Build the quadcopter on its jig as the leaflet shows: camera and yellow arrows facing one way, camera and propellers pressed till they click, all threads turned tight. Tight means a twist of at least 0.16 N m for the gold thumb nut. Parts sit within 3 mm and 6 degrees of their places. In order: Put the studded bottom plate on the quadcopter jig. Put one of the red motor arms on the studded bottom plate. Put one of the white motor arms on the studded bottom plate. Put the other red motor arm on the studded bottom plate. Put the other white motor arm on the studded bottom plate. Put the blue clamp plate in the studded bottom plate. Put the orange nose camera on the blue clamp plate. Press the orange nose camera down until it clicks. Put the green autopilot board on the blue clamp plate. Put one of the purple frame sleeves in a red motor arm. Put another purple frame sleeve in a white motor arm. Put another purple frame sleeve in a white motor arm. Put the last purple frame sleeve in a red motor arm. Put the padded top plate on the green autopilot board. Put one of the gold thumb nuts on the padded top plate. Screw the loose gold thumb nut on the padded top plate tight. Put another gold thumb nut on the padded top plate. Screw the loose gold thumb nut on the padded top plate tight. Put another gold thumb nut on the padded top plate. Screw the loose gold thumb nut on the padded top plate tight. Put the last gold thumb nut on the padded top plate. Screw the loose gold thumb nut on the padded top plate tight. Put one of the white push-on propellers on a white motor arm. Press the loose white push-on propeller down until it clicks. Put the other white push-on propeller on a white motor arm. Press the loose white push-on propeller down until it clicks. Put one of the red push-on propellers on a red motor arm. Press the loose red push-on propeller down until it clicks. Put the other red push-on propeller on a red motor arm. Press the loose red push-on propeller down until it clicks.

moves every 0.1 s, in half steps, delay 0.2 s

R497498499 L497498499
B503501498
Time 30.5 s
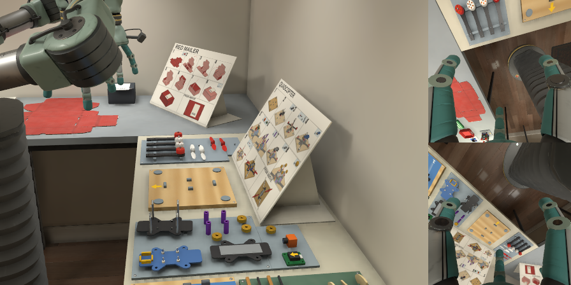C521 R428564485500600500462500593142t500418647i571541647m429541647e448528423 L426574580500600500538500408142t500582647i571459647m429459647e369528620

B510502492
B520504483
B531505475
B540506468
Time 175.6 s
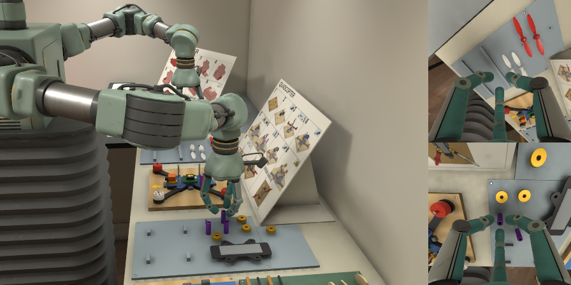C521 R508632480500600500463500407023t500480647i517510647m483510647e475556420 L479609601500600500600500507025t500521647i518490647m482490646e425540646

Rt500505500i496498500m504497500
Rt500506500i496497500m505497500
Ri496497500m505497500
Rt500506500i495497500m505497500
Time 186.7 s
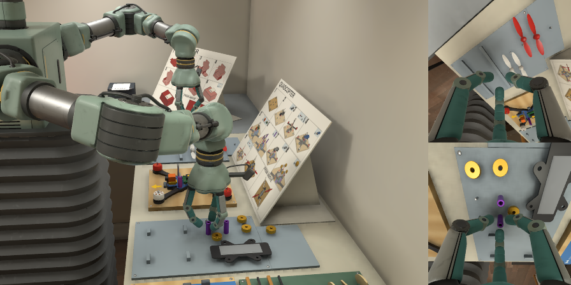C521 R498633468500600500462500408024t500480647i517510647m482510647e467556407 L479609601500600500600500507025t500521647i518490647m482490646e425540646

Rt500505500m505497500
Rt500505500i496497500m506497499
Rt500505500i495498500m505497499
Rt500505500i495498500m505497500
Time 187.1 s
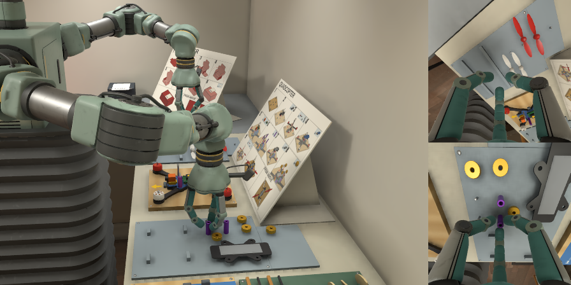C521 R498633468500600500462500408015t500484647i514508647m486508647e467556407 L479609601500600500600500507025t500521647i518490647m482490646e425540646

Rt500501500i499500500m501500500
Rt500504497i494496496m506497496
Rt500508495i489493492m511493492
Rt500511494i486492491m514492491
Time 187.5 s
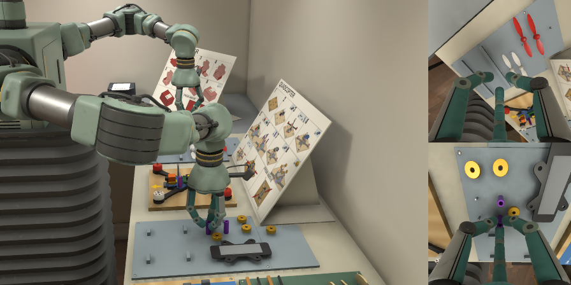C521 R498633468500600500462500408009t500488647i512507648m489506648e467556407 L479609601500600500600500507025t500521647i518490647m482490646e425540646

Rt500510495
hold
hold
R498480501
R497464504
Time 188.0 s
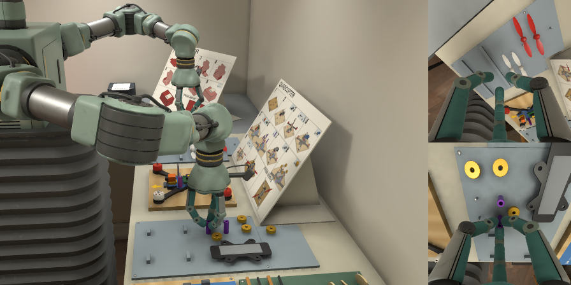C521 R498633468500600500462500408006t500489646i511505646m490505646e467556407 L479609601500600500600500507025t500521647i518490647m482490646e425540646

R497454520
R494454542
R490454581
R486454612
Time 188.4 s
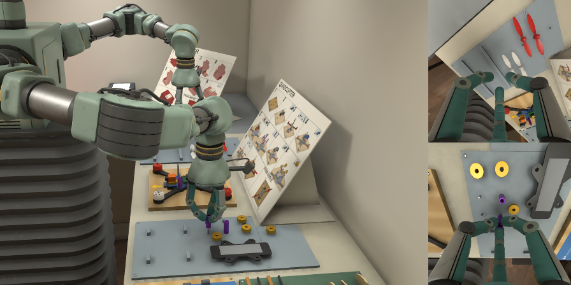C521 R498629469500600500462500408006t500489646i511505646m490505646e467554407 L479609601500600500600500507025t500521647i518490647m482490646e425540646

R484452637
R482454651
R479456657
R478460660
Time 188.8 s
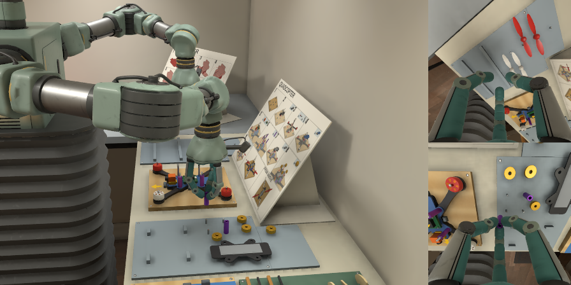C521 R497622486500600500462500408006t500489646i511505646m490505646e474551418 L479609601500600500600500507025t500521647i518490647m482490646e425540646

R479464662
R480468659
R481478652
R481488636
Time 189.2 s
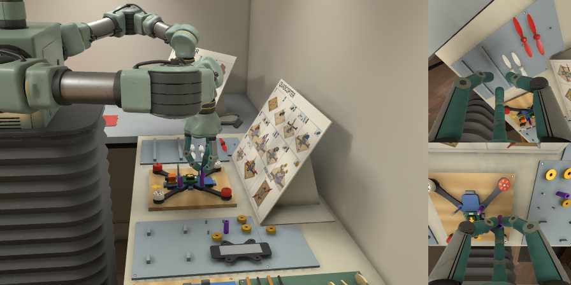C521 R494616511500600500462500408006t500489646i511505646m490505646e481548439 L479609601500600500600500507025t500521647i518490647m482490646e425540646

R485504602
R489516568
R493518533
hold
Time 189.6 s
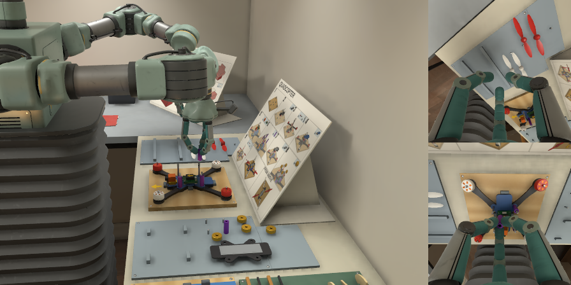C521 R492615532500600499462499408006t500489646i511505646m490505646e484547461 L479609601500600500600500507025t500521647i518490647m482490646e425540646

hold
Ri486494492
hold
hold
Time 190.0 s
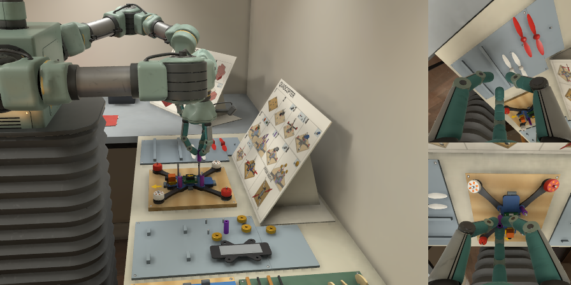C521 R491617535500600500462500408006t500489646i511505646m490505646e484549465 L479609601500600500600500507025t500521647i518490647m482490646e425540646

hold
hold
R500498496
hold
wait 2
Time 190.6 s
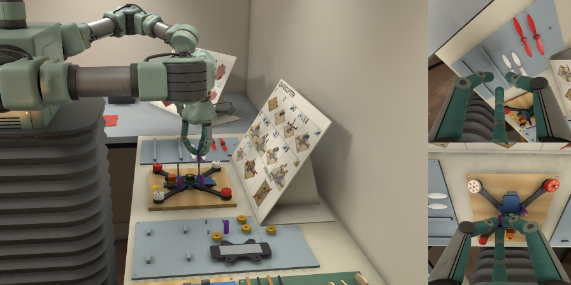C521 R491617535500600500462500408006t500489646i510506646m490505646e484549465 L479609601500600500600500507025t500521647i518490647m482490646e425540646

hold
hold
R496496497
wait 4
R497498499501498497500
R497500499
R497504499
R497508499
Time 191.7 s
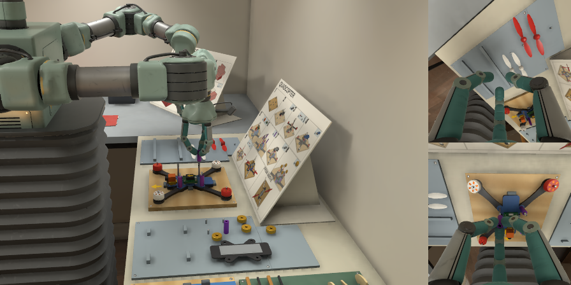C521 R491617535500600500462500408006t500489646i510506646m490505646e484549465 L479609601500600500600500507025t500521647i518490647m482490646e425540646

R496510497
R498510496
R498510496
R499508498
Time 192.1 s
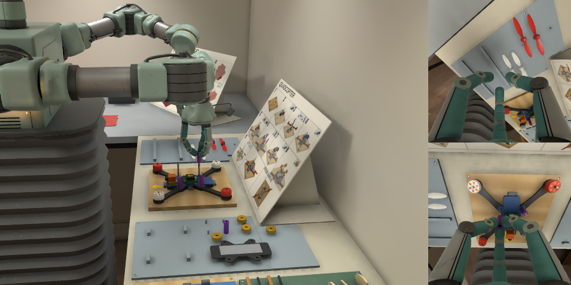C521 R491618535501600500462501407006t500489646i510506646m490505646e484550465 L479609601500600500600500507025t500521647i518490647m482490646e425540646

hold
Ri487494493m514494492
hold
hold
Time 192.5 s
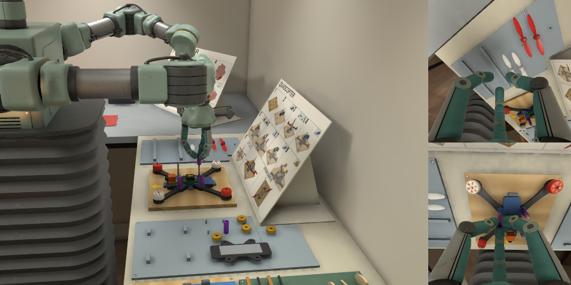C521 R491620535501600500463501407006t500489646i510506646m490505646e484551465 L479609601500600500600500507025t500521647i518490647m482490646e425540646

R498508496
R496520497
R498536496
R498542496
